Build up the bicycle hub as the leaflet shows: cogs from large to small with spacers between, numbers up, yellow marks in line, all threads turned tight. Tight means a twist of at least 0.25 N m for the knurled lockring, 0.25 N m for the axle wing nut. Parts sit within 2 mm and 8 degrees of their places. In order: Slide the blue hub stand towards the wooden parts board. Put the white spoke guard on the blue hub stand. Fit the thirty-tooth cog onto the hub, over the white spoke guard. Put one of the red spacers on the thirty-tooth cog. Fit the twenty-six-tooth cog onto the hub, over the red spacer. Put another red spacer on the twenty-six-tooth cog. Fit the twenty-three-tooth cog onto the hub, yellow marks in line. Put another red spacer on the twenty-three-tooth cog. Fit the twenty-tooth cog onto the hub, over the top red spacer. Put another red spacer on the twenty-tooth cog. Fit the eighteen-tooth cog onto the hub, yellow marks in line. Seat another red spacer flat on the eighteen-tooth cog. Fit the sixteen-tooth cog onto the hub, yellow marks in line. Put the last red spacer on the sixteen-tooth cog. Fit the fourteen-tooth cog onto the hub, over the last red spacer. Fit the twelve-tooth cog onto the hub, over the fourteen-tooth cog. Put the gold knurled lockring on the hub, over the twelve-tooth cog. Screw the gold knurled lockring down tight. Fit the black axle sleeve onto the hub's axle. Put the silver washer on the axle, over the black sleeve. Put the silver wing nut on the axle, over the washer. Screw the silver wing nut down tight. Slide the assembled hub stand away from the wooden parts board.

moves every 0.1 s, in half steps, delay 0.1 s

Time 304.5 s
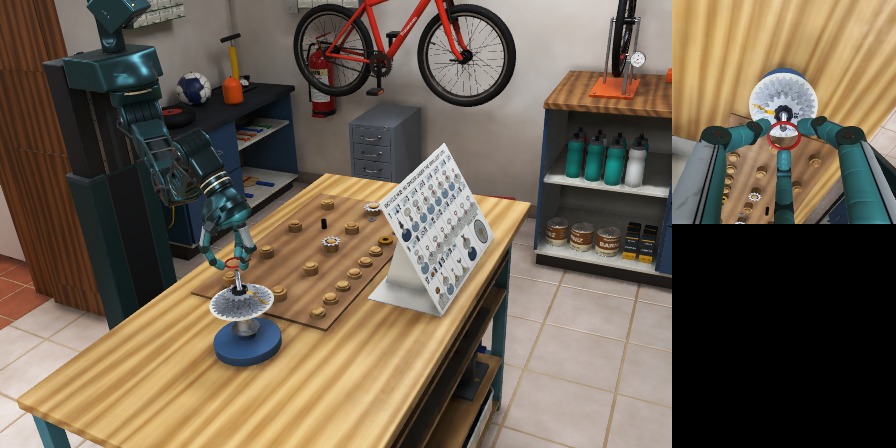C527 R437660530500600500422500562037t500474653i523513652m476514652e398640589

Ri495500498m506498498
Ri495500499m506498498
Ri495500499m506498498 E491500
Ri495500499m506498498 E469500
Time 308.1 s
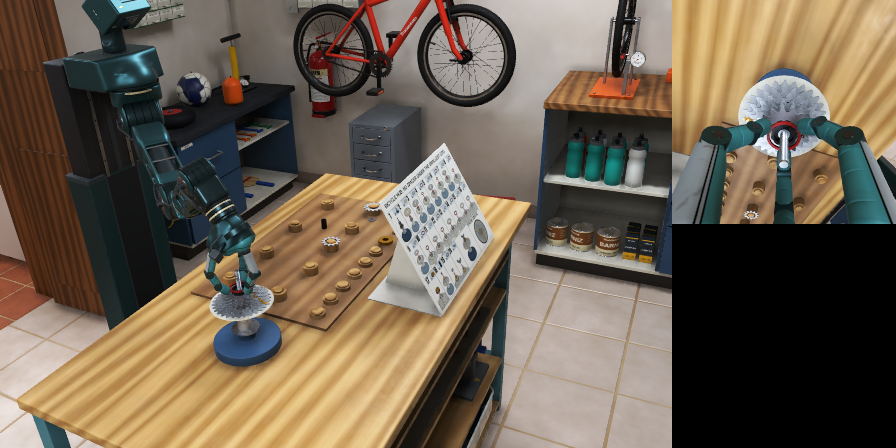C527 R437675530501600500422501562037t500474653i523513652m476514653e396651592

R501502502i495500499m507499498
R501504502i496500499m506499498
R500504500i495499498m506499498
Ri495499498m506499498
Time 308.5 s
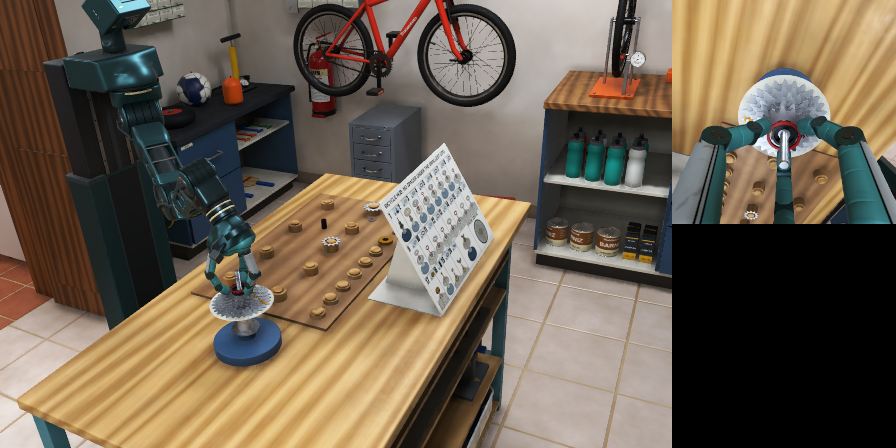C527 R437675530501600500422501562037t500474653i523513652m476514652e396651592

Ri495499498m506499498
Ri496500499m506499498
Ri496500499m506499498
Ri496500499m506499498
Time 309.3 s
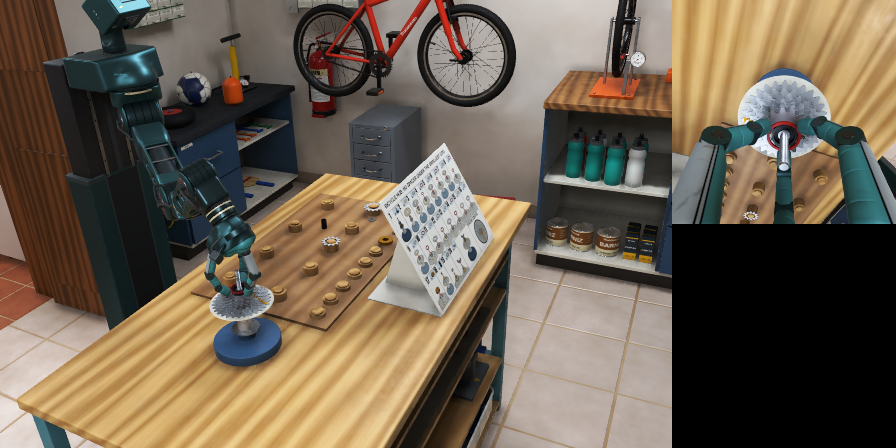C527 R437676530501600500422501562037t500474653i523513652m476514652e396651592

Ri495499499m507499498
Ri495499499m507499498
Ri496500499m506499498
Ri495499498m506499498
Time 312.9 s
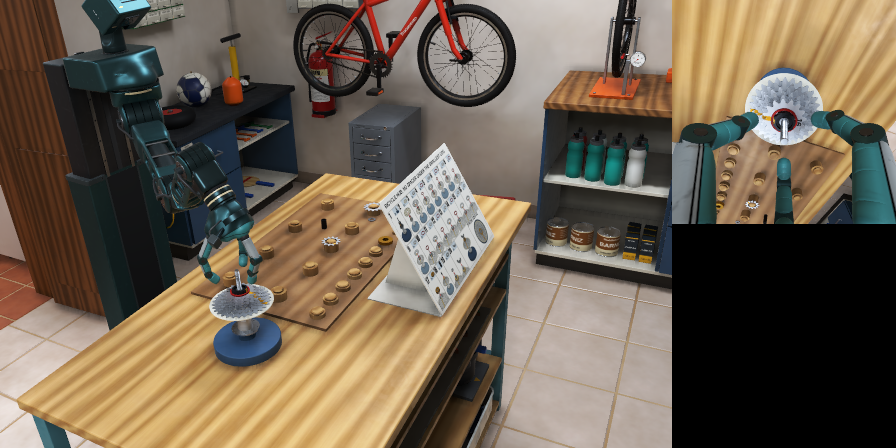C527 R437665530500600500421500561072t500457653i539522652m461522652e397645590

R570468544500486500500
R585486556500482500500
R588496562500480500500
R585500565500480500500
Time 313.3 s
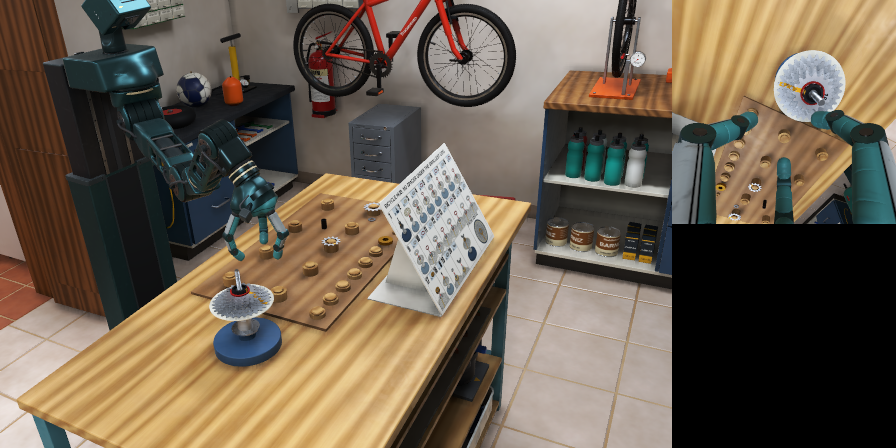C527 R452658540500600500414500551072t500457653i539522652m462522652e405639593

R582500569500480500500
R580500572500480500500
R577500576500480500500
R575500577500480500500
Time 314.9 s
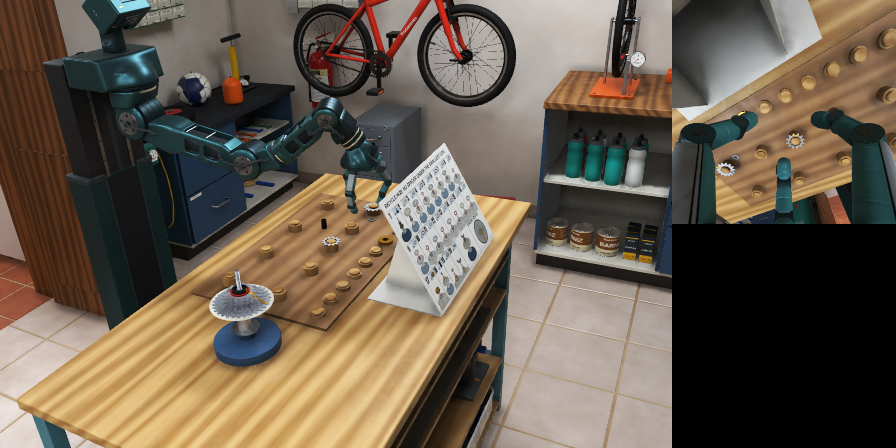C527 R506668613500600500400500495071t500457653i539522652m462522652e435643631

R529534597502482499500
R525534597502482499500
R521534599500482500500
R518536600500480500500
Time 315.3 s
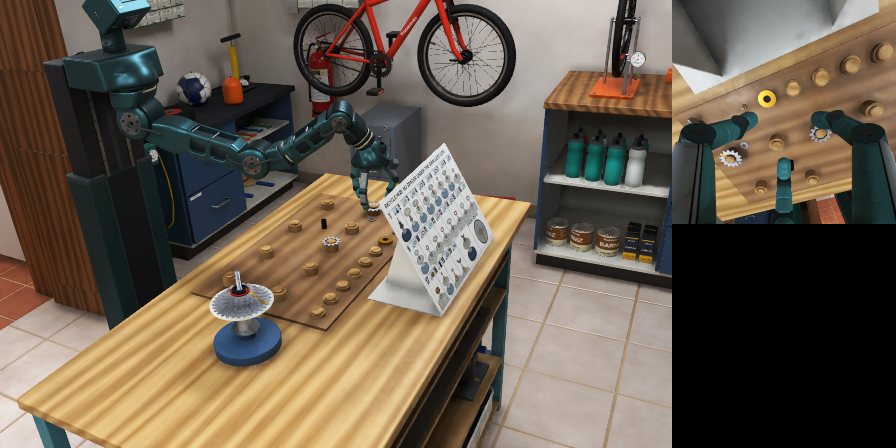C527 R512676634500600500402500482071t500457653i539522652m462522652e437647643

R513536600502480499500
R511536599502482499500
R508534598500482500500
R503534601500482500500
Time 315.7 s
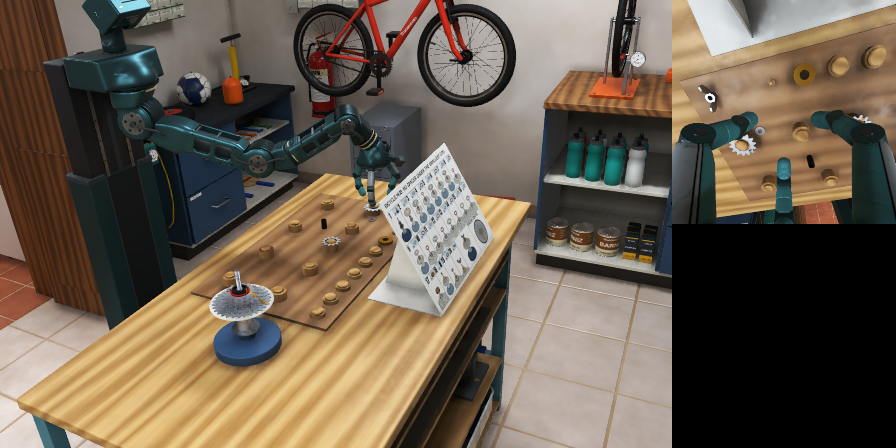C527 R515683653500600500405500469071t500457653i539522652m462522652e438651654

R501534602500482500500
R497536599500482500500
R494538592502484499500
R493544568502488499500
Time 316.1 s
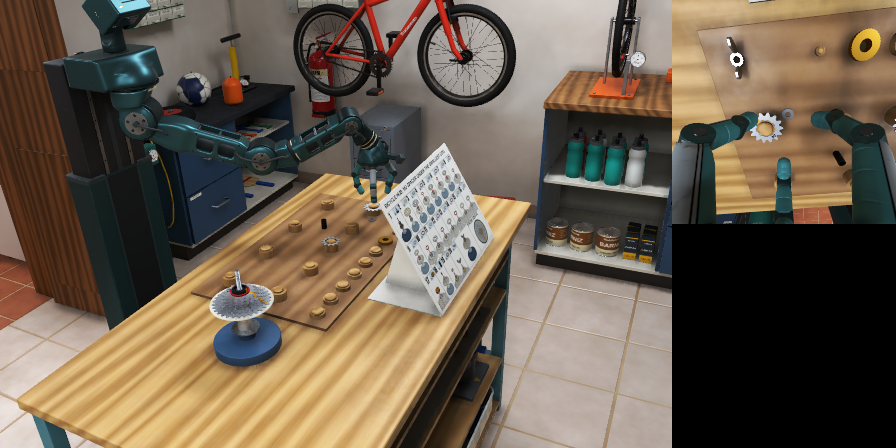C527 R515692678499600499411499455071t500457653i539522652m462522652e437653665

R495542540502492499500
R499526516
hold
hold
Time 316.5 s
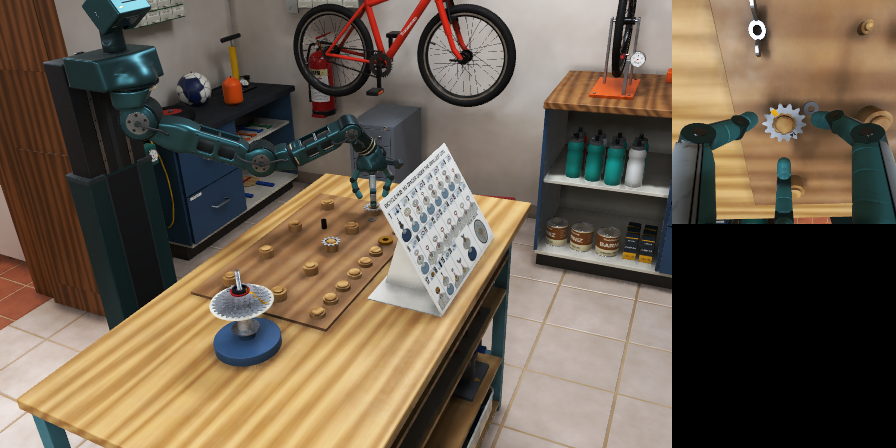C527 R514699686500600500413500451071t500457653i538522652m462522652e435656670

R499498498
hold
hold
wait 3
R500516500500502500500
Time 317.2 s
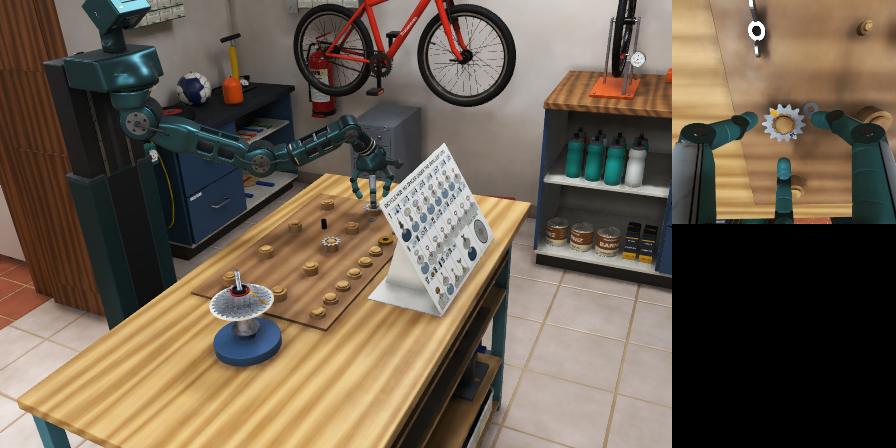C527 R514698685500600500413500451071t500457653i538522652m462522652e435657670

R500532500497506499500
R500536500
R500528500500502500500
R500514500
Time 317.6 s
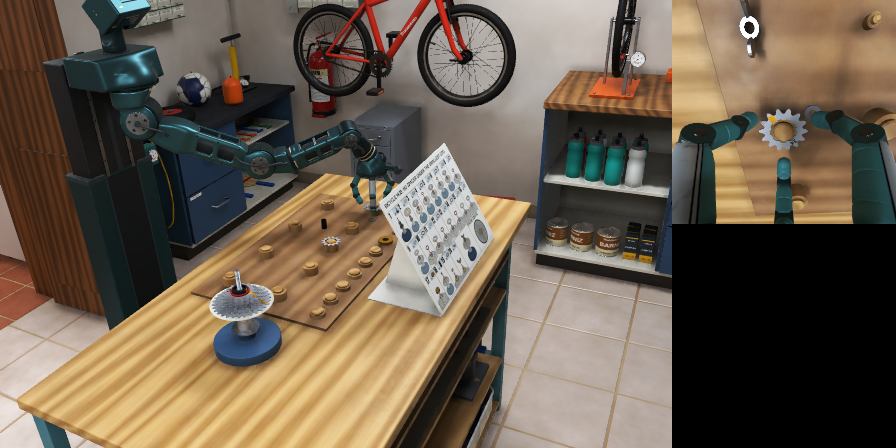C527 R514703685500600499412500453071t500457653i538522652m462522652e434658670

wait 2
R500500500
hold
Rt500506500i495497500m505497500
R500500500500498500500t500511500i491495500m509495500
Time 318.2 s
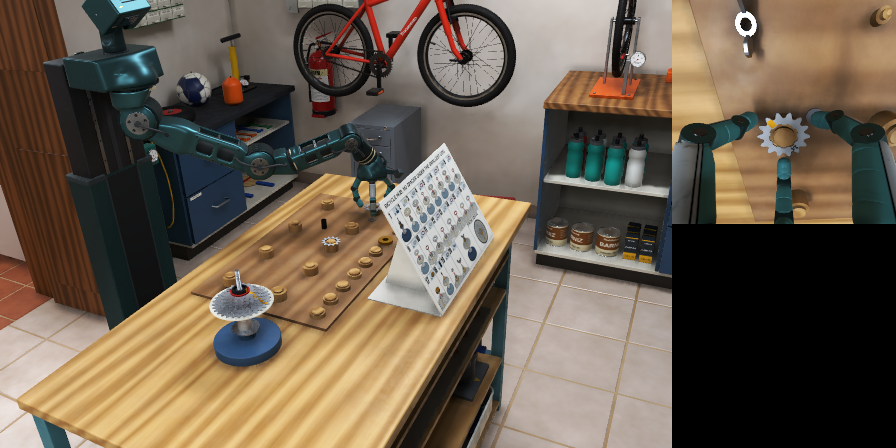C527 R515706685500600500411500454071t500457653i538522652m462522652e434659670

Rt500503500i497498500m503498500
R500498500500498500500t500504499i495497499m505497499
R500498500500498500500t500504499i495497499m505497499
hold
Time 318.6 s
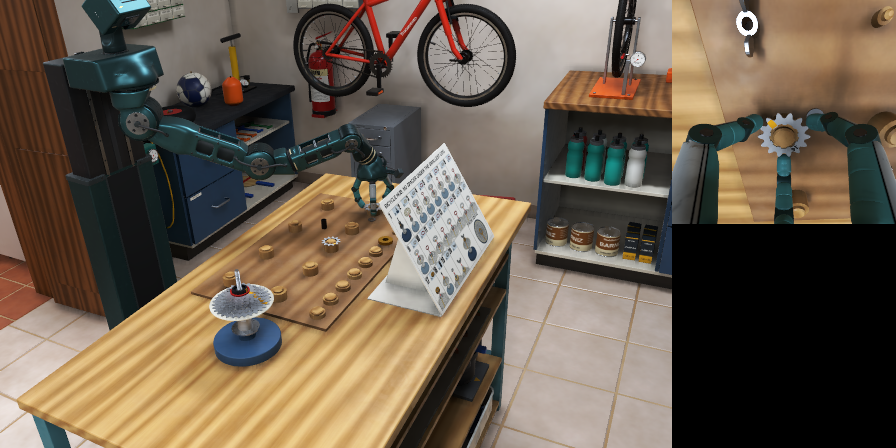C527 R515706685500600500412500452059t500463653i533519652m467519652e434659670

hold
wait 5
R499496498
R499488498
R501478497
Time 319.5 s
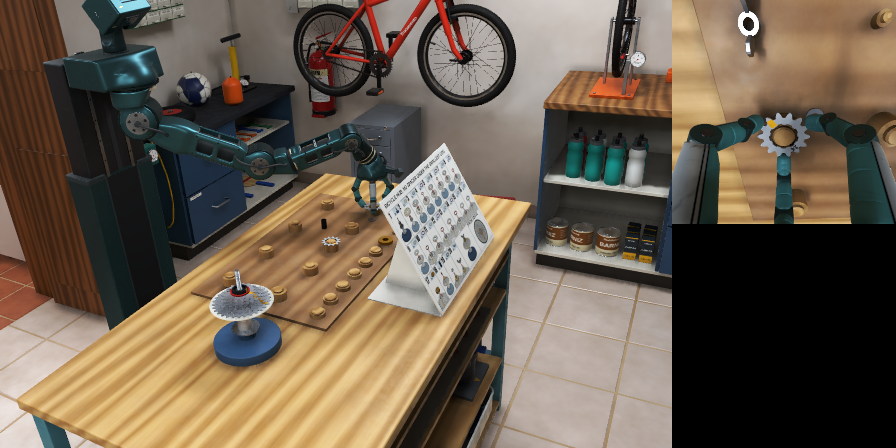C527 R514705685500600500412500452056t500464653i532518652m468518652e434659670

R502458486
R499444467500502500500
R499450434500504500500
R497464406500506500500
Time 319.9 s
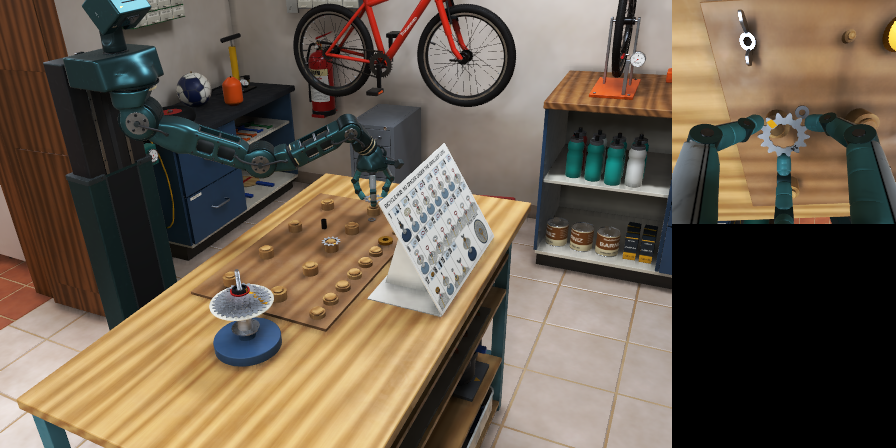C527 R515696680500600499412500453056t500464653i532518652m468518652e435657668

R495470394501506502500
R490472393501506502500
R487472395500506500500
R483474397500506500500
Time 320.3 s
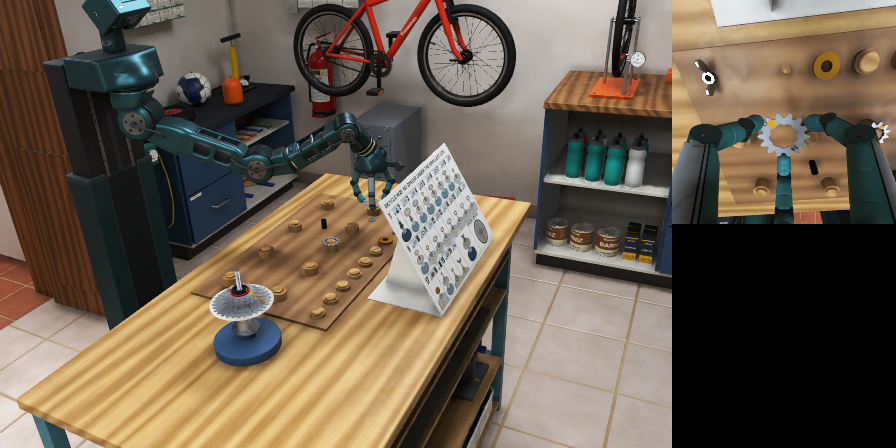C527 R514690660500600500410500456056t500464653i532518652m469518652e436656657

R479474397500506500500
R476472396500508500500
R474474397500508500500
R472472398498506501500
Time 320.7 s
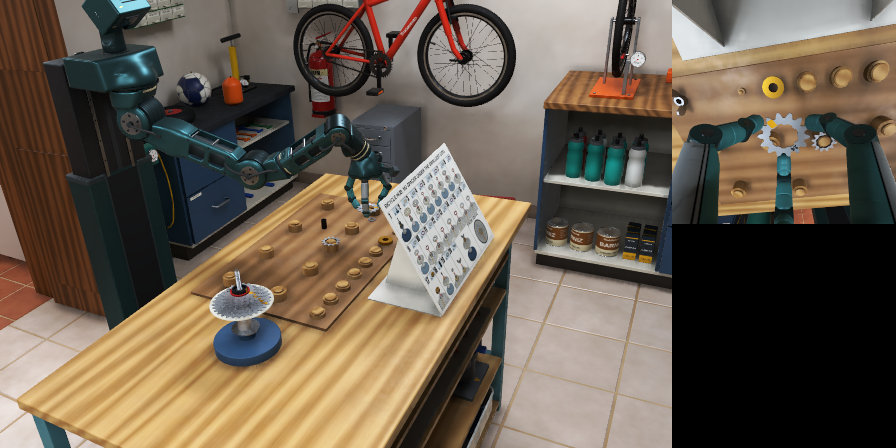C527 R509683635501600500408501462056t500464653i532518652m469518652e434655644

R467472400499506503500
R463472402501508502500
R462474403500508500500
R459472402500506500500
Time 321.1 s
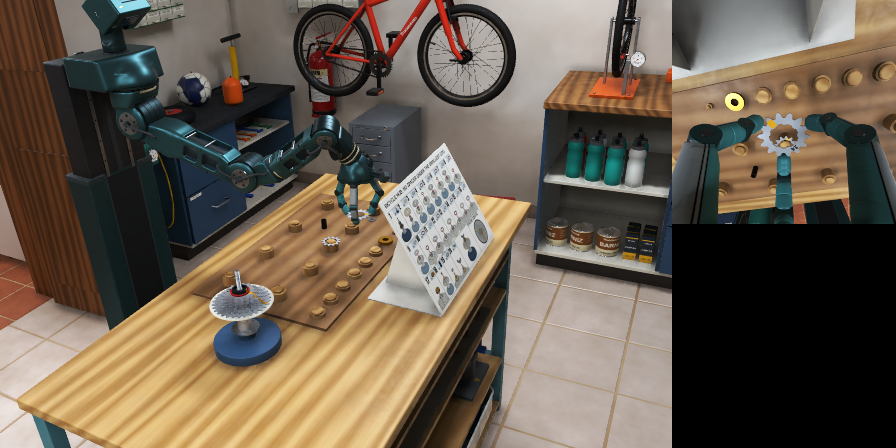C527 R501678613500600500406500467056t500464653i532518652m469518652e432652632

R455472404500506500500
R454472406498506501500
R451472408498506501500
R449472409500508500500
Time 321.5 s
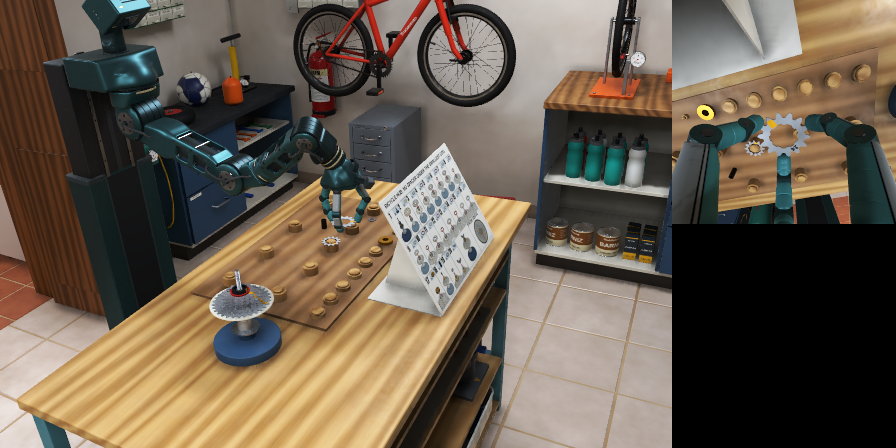C527 R492672593500600500404500471056t500464653i532518652m469518652e427648620

R445474409500508500500
R443472410500506500500
R440474414501506502500
R436474415500508500500
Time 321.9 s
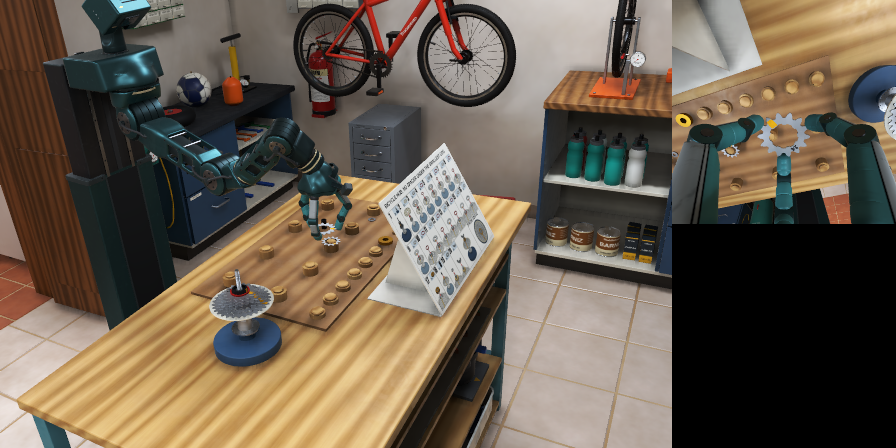C527 R480666573500600500403500476056t500464653i532518652m469518652e421643608

R433478417498508501500
R432482420498506501500
R430486421500506500500
R427488422500506500500
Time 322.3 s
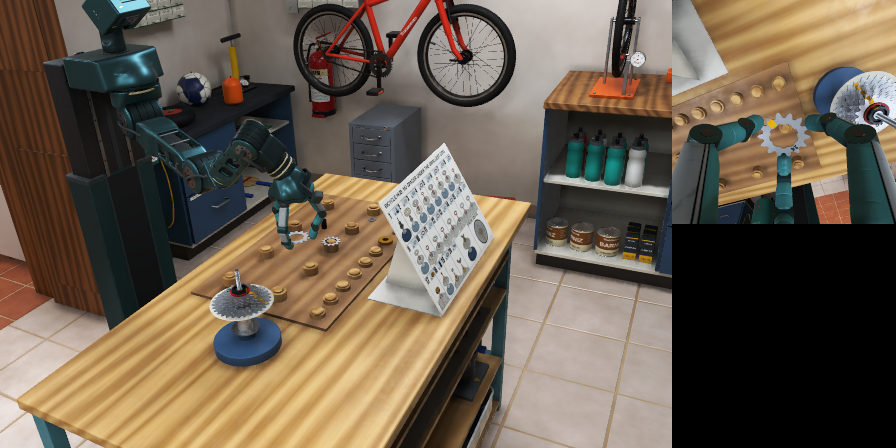C527 R465661555500600500402500481056t500464653i532518652m469518652e413637598

R421490425500506500500
R418494428500508500500
R420498432500508500500
R426500440498506501500
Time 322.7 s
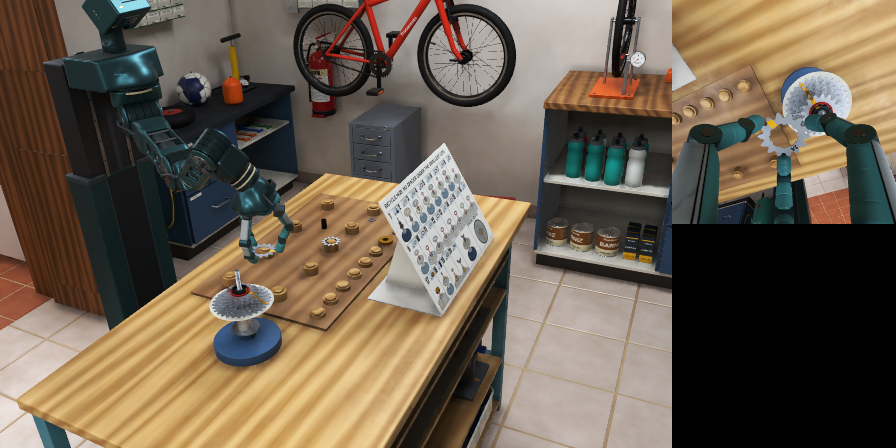C527 R448660539500600500401500486056t500464653i532518652m469518652e402631589

R443498456498504501500
R464500475
R484500490
R496500497
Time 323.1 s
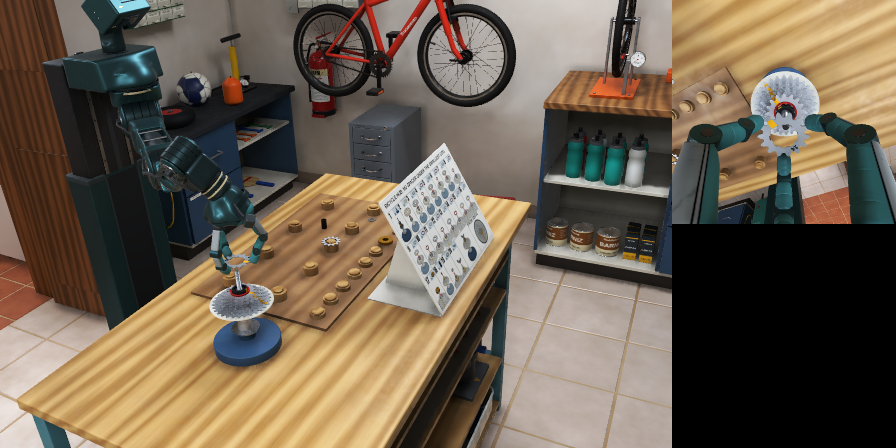C527 R437660531500600500401500489056t500464653i532518652m469518652e394627585

hold
hold
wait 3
R501500502
hold
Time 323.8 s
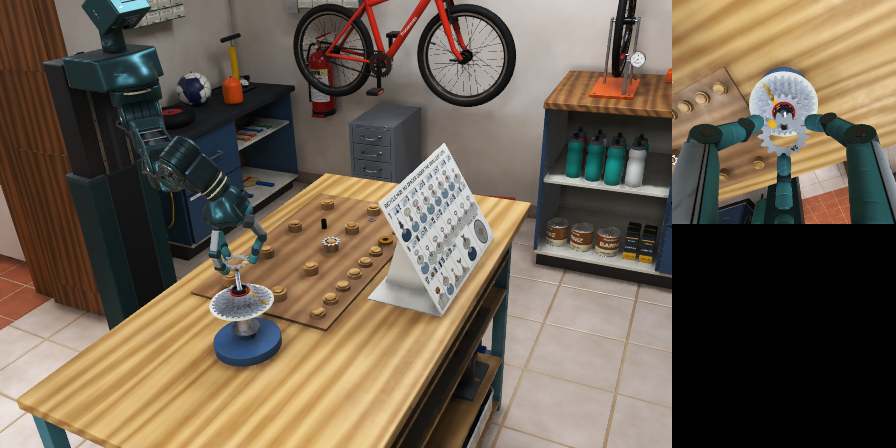C527 R437660531500600499401500489056t500464653i532518652m469518652e394627584

hold
hold
R500522500
R500546500
R500554500
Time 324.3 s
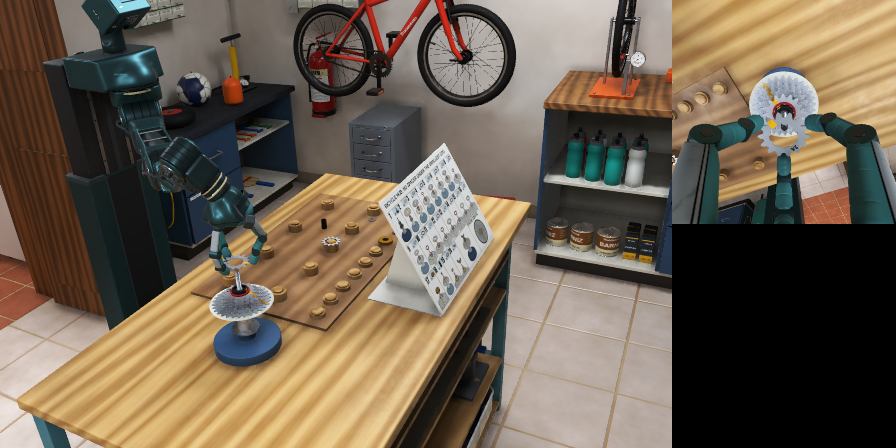C527 R437662531500600499401500489056t500464653i532518652m469518652e394629585

R500548500
R500542500
R500534500
R500522500
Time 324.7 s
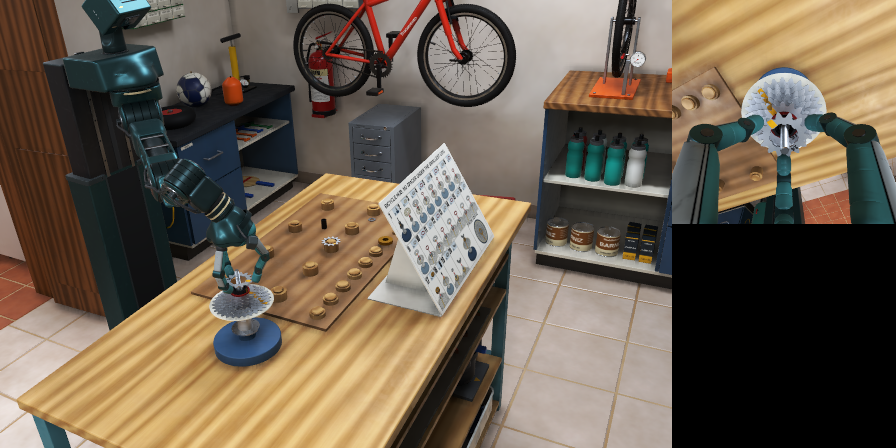C527 R437671531500600500401500489056t500464653i532518652m469518652e394636586

R501510502
hold
R500500500
hold
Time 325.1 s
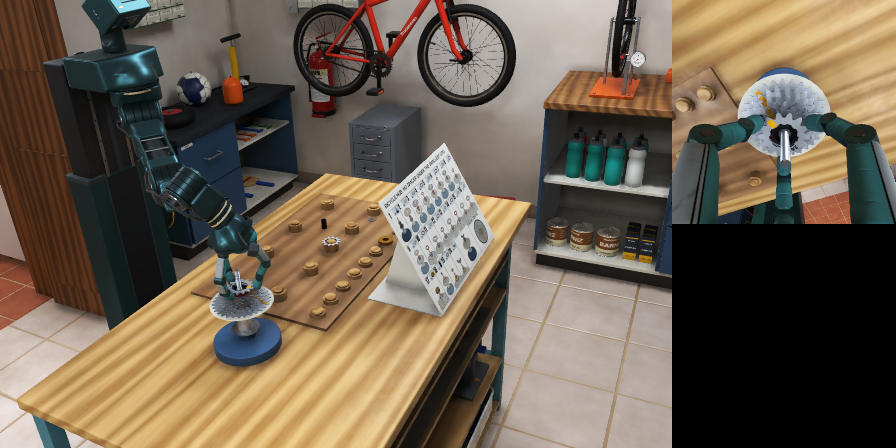C527 R437675531500600499401500489056t500464653i532518652m469518652e394638586

hold
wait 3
R500502500
R498504501
R498502501502500499500
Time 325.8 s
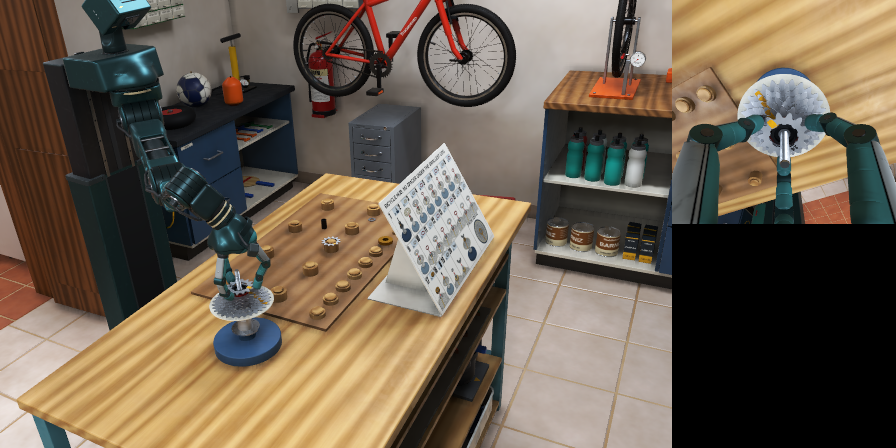C527 R437675531500600499401500489056t500464653i532518652m469518652e393638586

hold
hold
R500500500
hold
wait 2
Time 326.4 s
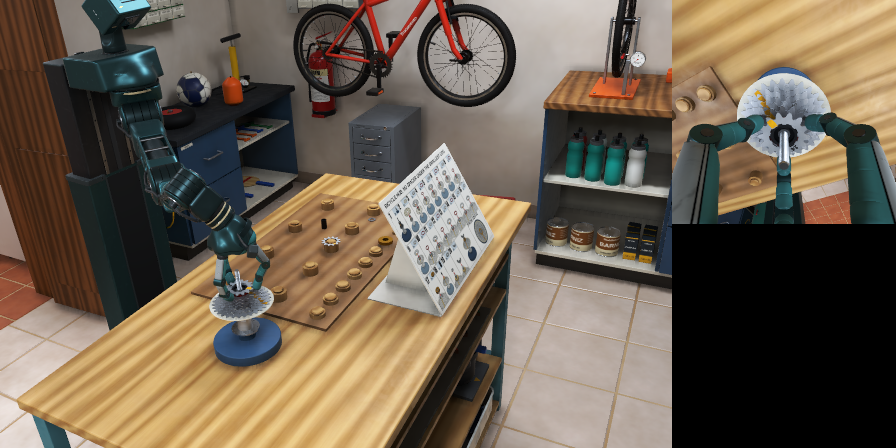C527 R437676531500600500401500489056t500464653i532518652m468518652e393638586

hold
Rt500502500i498498500m502498500
Rt500499500i499500500m501500500
R500500500500498500500i501500500m499500500
Rt500498500i502501500m498501500
Rt500498500i502501500m498501500
Rt500497500i503502500m497502500
Rt500496500m497502500
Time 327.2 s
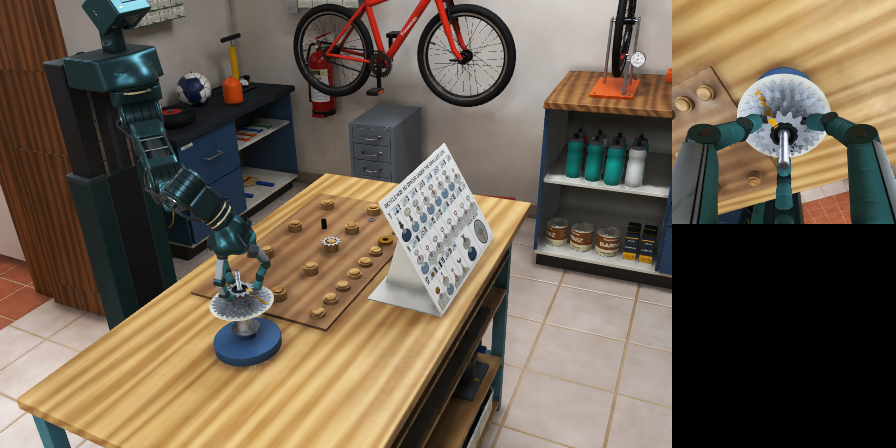C527 R437676531500600500401500488060t500462653i533519652m467519652e393637586

hold
Ri502501500m498501500
Rt500499500
R500496500t500501500i499500500m501500500
R500480500t500505499i495497499m505497499
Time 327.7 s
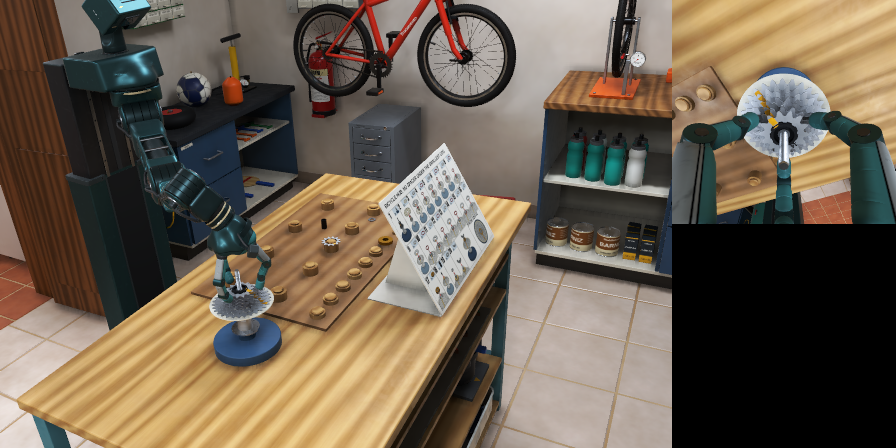C527 R437676531500600500401500488068t500458653i536521652m464521652e393637586

R500458500t500502500i498499500m502499500
R501434502t500504499i496498499m504497499
R504422505t500499500i501501500m499501500
R517438516500498500500
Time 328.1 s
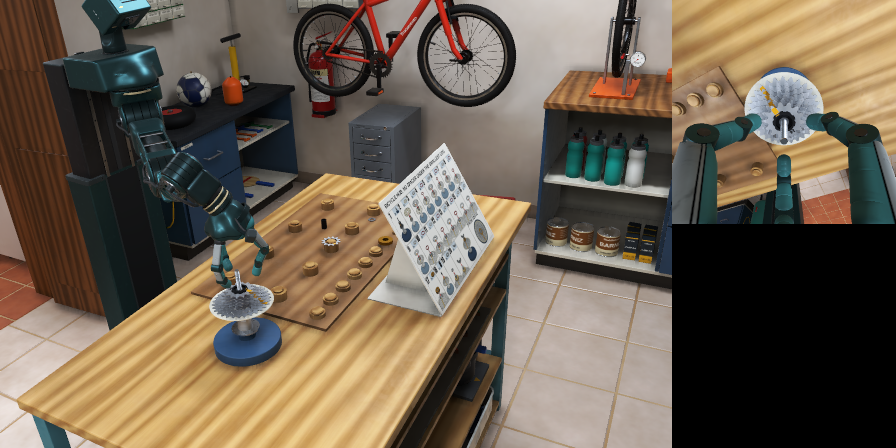C527 R437665531500600500401500488060t500462652i533519652m467519652e394632585

R529464528i502501501m498501501
R541488538
R550500547
R558510561
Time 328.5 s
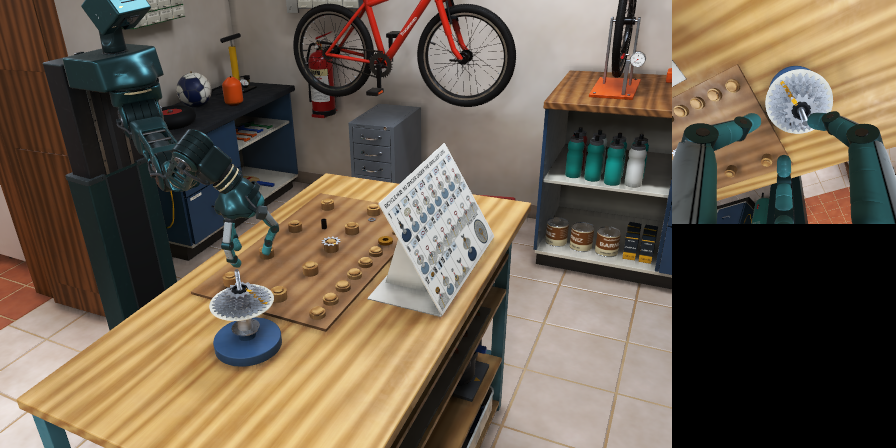C527 R444658537500600500401500487064t500460652i535520652m465520653e398629586

R565516573
R566524581500498500500
R563528583
R559532585
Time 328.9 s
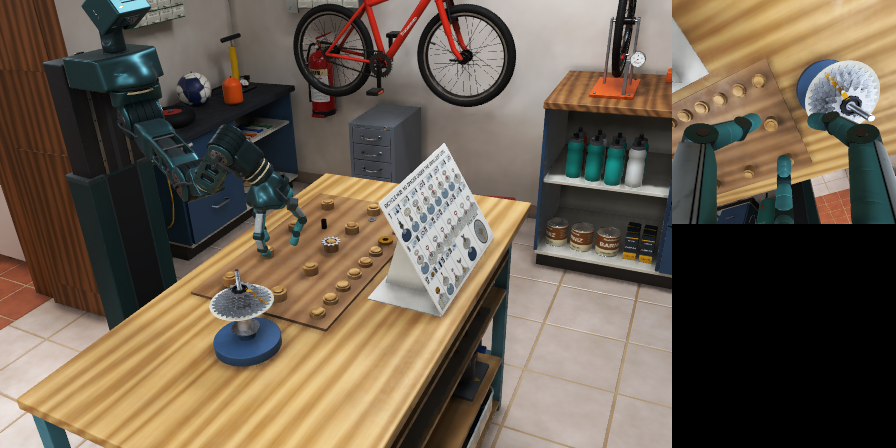C527 R458662553500600500401500486064t500460652i535520653m465520653e406640594

R555532585
R551534586
R547534588
R542536591500498500500
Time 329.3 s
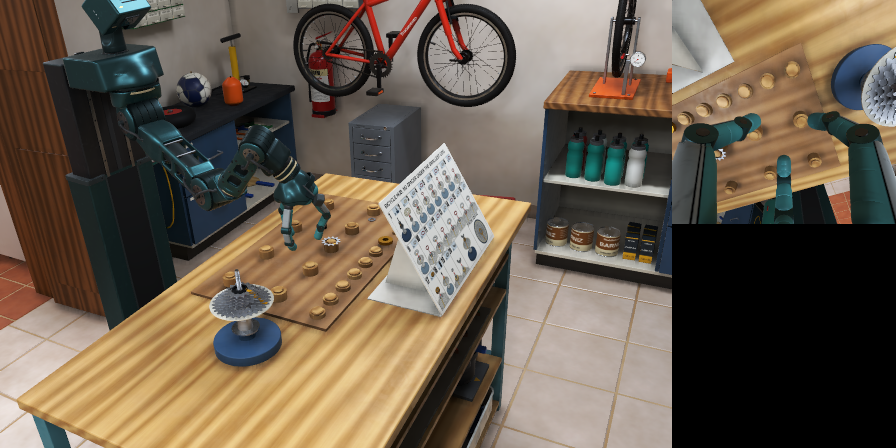C527 R469670572500600500401500486064t500460652i535520653m465520653e414651605

R538536593
R535536594
R530536594
R525538597
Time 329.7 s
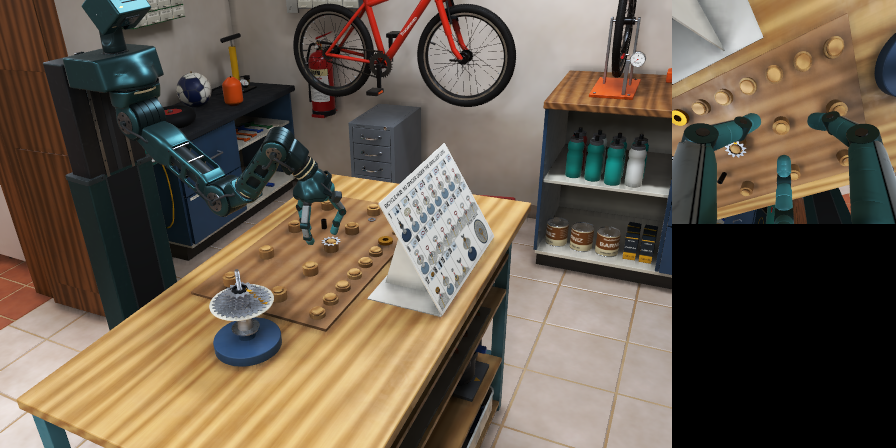C527 R477676590500600499401500485064t500460652i535520653m465520653e418661617

R521538599500498500500
R517538599
R512538597
R507538597503498501500
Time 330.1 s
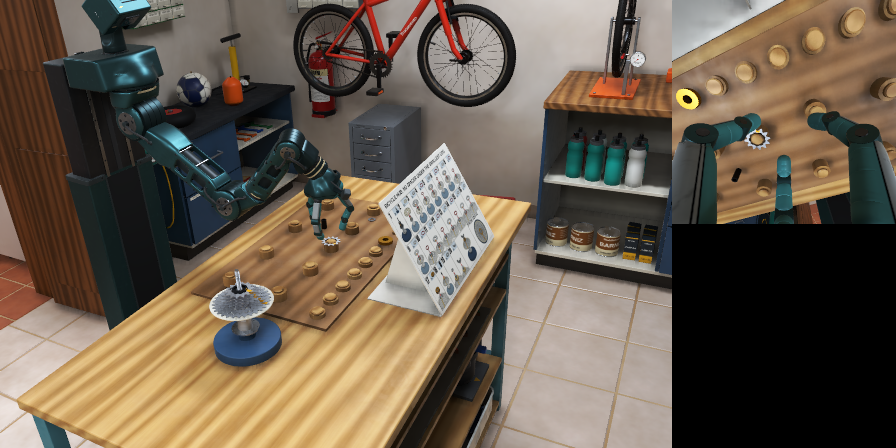C527 R482686613500600499401500485064t500460652i535520653m465520653e420671631

R503540594
R500544569
R499546538500500500500
R499530516
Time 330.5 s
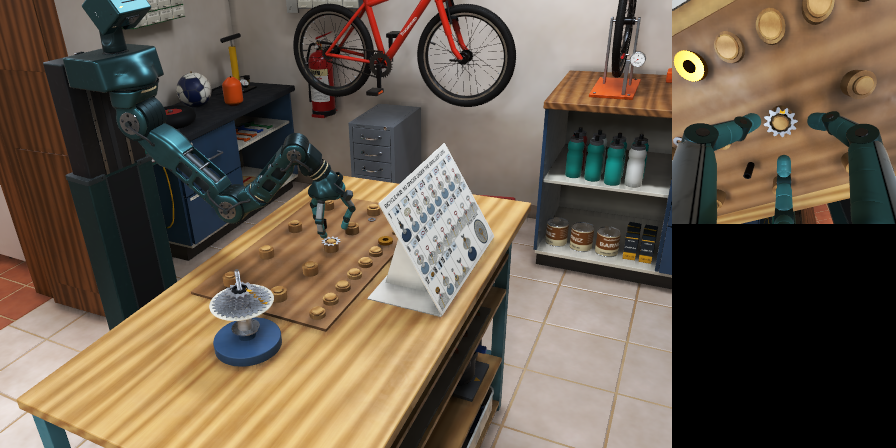C527 R482695631500600500401500484064t500460652i535520653m465520653e417679643

hold
hold
hold
hold
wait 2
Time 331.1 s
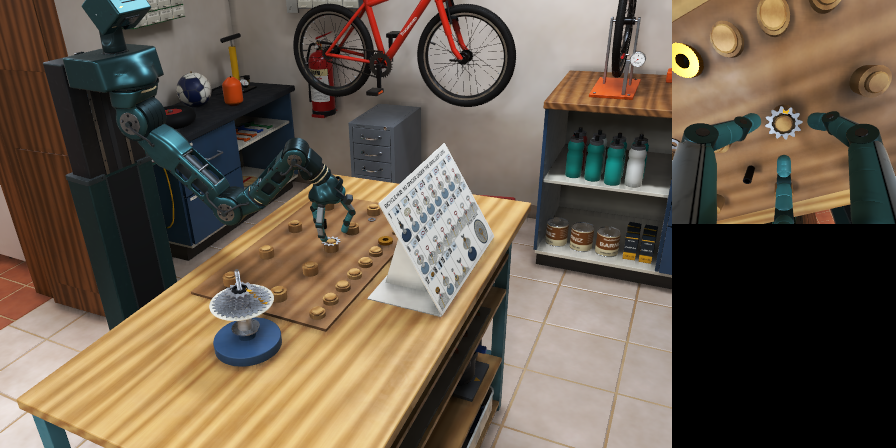C527 R482697632500600500401500484064t500460652i535520653m465520653e415681644

hold
R502516499500502500500
R502532499500504500500
R500536500500504500500
R500528500
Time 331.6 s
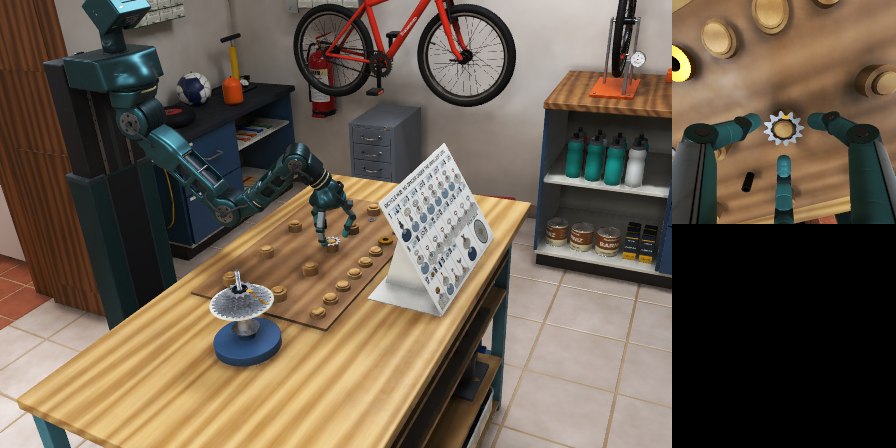C527 R482702631500600500401500486064t500460652i535520653m465520653e414682645

R500516500
hold
R500500500
hold
Rt500502500i497498500m503498500
Rt500508500i493496500m508496500
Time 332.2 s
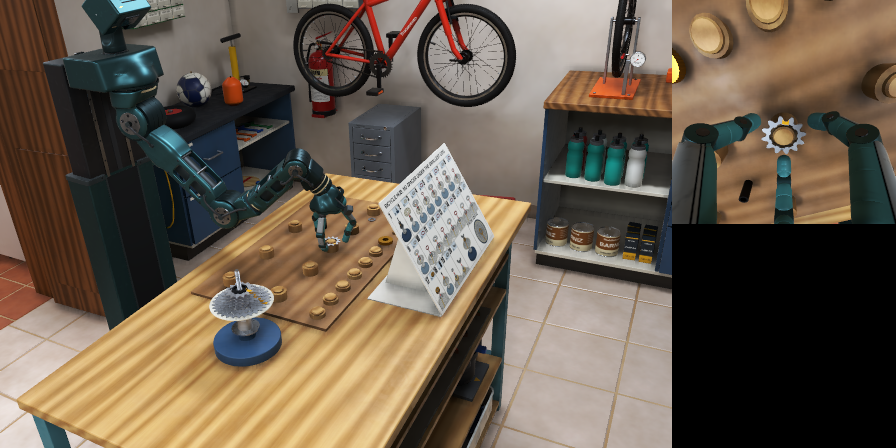C527 R482705631500600500401500486063t500460652i535520653m465520653e412684645

R500500500500498500500t500501500i498499499m502499499
Rt500504500i495497499m505497499
R500500500500498500500t500503500i497498500m503498500
hold
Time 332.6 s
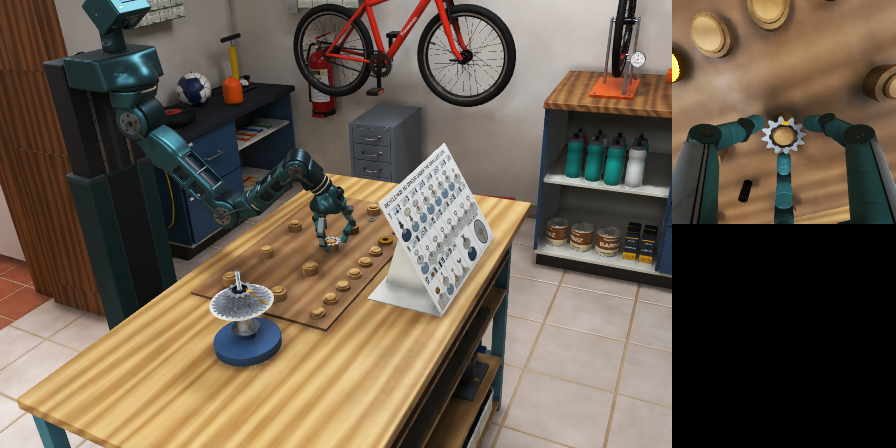C527 R482705632500600500401500485052t500465652i530517652m471517652e412684645

Rt500504500i497498500m504498500
Rt500502499i497498499m503498499
Rt500503499i496498498m504498498
hold
Ri497498499
hold
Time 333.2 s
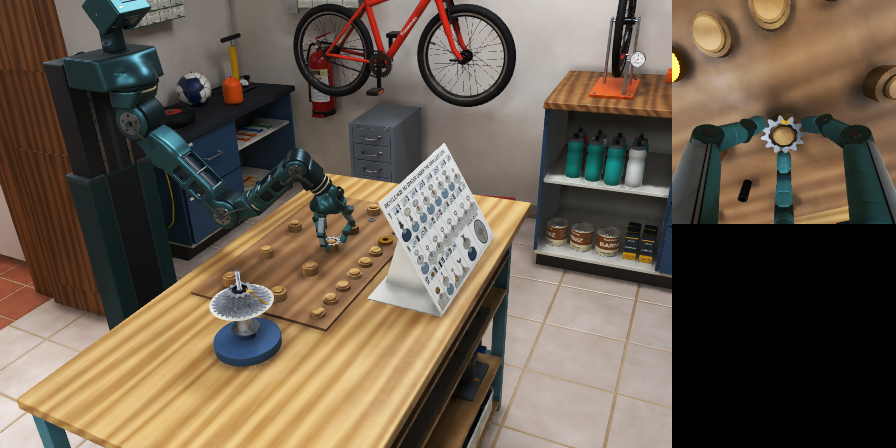C527 R482705632500600500401500485048t500467652i528516652m472516652e412684645

hold
hold
R498498501
hold
R498500501
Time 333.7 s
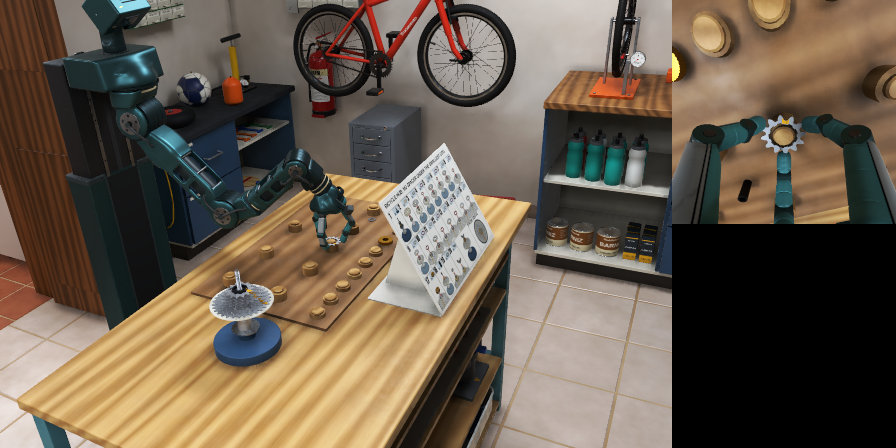C527 R482705632500600500401500485048t500467652i528516652m473516652e412684645

hold
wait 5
R500498500
R500498500500496500500
R500498500500484500500
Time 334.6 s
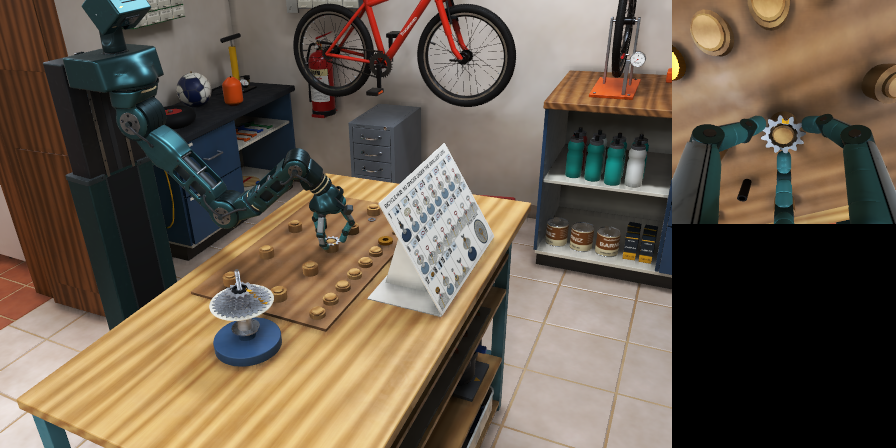C527 R482705632500600500401500484048t500467652i528516652m473516652e412684645

R500498500500472500500
R499500498500468500500
R499500498500466500500
R500500500500464500500
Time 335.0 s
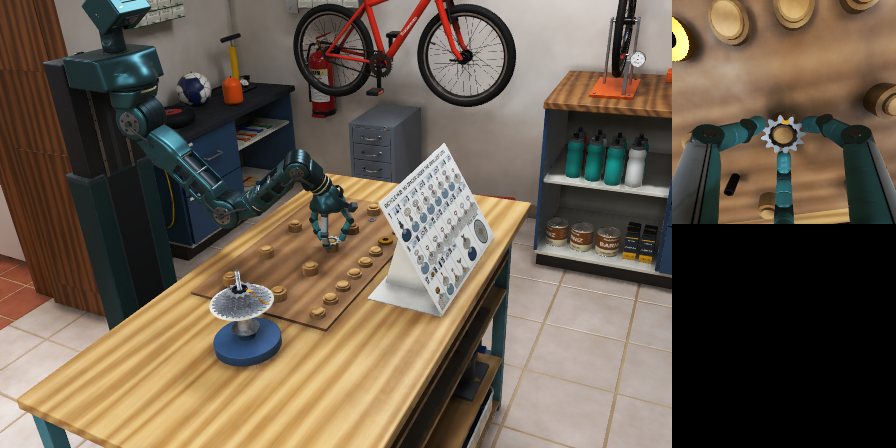C527 R482704632500600500405500468048t500467652i528516652m473516652e413683644

R500500500500466500500
R500500500500466500500
R500498500500466500500
R499500498500466500500
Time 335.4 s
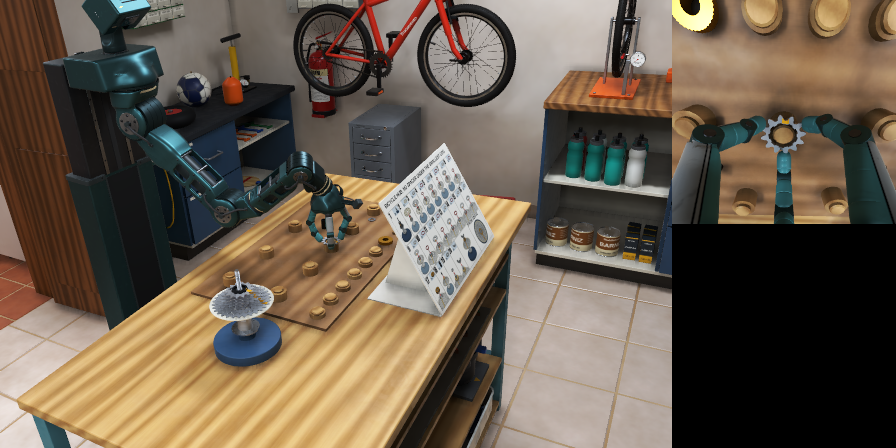C527 R482704632500600499417500444048t500467652i528516652m473516652e414681642

R499500498500466500500
R500500500501466502500
R500502500501468502500
R500502500502480499500
